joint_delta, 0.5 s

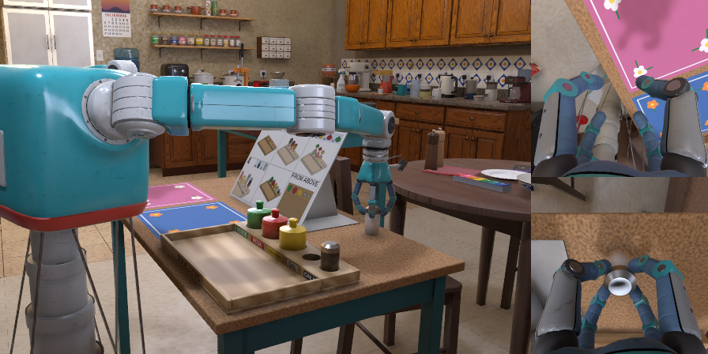R joints 77 57 -79 52 -83 79 -16, 590 -450 842, 1 0 -100, -91 -43 -1, 31, tips 0 -22 123, 23 0 123, 0 22 123, -22 0 123. L joints 70 71 -51 130 -81 97 75, 349 255 954, -1 -1 -100, 100 1 -1, 54, tips 0 34 123, 34 0 123, 0 -34 123, -34 0 123. Torso joints 384. Base. Camera -464 -1038 1183, 73 65 -21, 67 -74 1

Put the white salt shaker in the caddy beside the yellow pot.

R515627512696507527579485t500510496i485500493m500486493r515500493 L500500500501500500501499t500500500i500500500m500499500r500500500 B500500500
